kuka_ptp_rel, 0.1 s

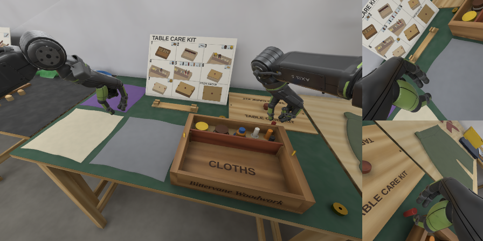R joints 114 13 -122 59 -89 98 -63, 610 -214 77, 0 0 -100, 17 -99 0, 21, tips 15 29 125, 24 65 126, 6 65 125, -10 41 66, -21 39 60. L joints 113 74 -91 108 96 -72 10, 464 318 129, 0 0 -100, -90 43 0, 18, tips 14 -31 124, 24 -64 126, 6 -63 125, -10 -40 66, -21 -40 59. Torso joints 233. Base. Camera 106 21 413, 76 17 -63, 22 -97 0

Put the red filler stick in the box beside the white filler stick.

R: PTP_REL {A1 -0.23, A2 -0.08, A3 -0.16, A4 0.08, A5 -0.21, A6 -0.12, A7 0.22}
R: GRIP(24.7)
L: GRIP(17.5)
